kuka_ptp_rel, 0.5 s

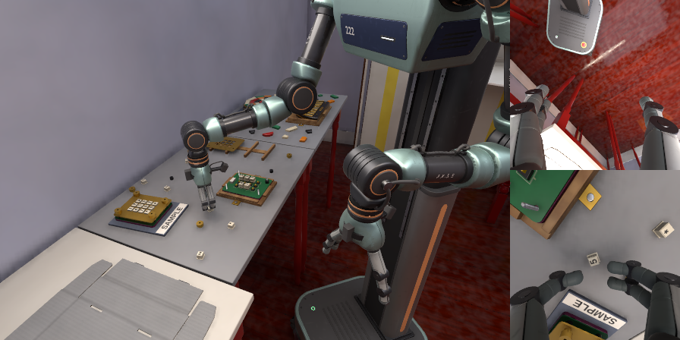R joints 19 -6 65 -6 -84 -91, 514 -184 34, 0 0 -100, -7 100 0, 30, tips 0 -24 129, 12 23 131, -12 23 130. L joints -28 5 128 4 -99 -75, 263 250 115, 0 0 -100, -21 98 0, 126, tips 0 75 145, 12 -74 147, -12 -74 147. Torso joints 924. Base. Camera 546 602 621, -21 -82 -53, -96 28 -6

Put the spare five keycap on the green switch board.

R: PTP_REL {A1 0.82, A2 0.35, A3 -5.17, A4 0.29, A5 4.36, A6 0.35}
R: GRIP(16.2)
R: SET_thumb({thumb_x 0.0, thumb_y 2.5, thumb_z 0.1})
R: SET_index({index_x 0.0, index_y -6.0, index_z 0.0})
R: SET_middle({middle_x 0.0, middle_y -6.0, middle_z 0.0})
L: PTP_REL {A1 -0.05, A2 0.04, A3 0.03, A4 0.04, A5 0.03, A6 0.03}
